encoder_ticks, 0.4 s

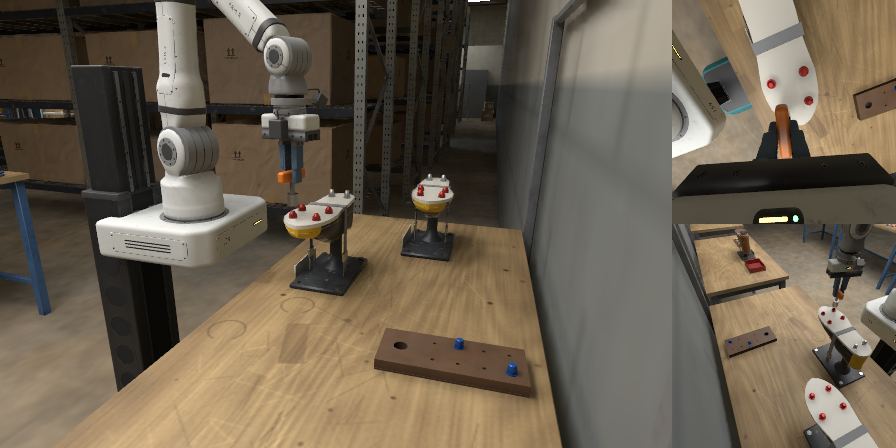R joints 17 -4 134 0 50 90, 366 -94 267, 1 0 -100, 96 -29 1, 15. Torso joints 524. Camera 717 -894 442, -29 91 -30, 95 31 0
2243,2001,3568,2050,2618,3068,15,524

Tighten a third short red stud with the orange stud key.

2227,1997,3571,2054,2622,2504,0,524
